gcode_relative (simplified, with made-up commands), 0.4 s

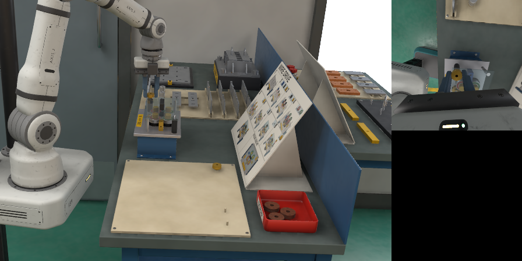R 313 354 131, 0 -1 -100, 95 32 0, 25. Base. Camera 641 -1261 685, -10 92 -38, 99 13 6

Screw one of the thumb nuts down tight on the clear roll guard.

G91 G1 X0.4 Y-0.8 Z-0.2 A0.0 B-0.3 C-18.8 S39.7
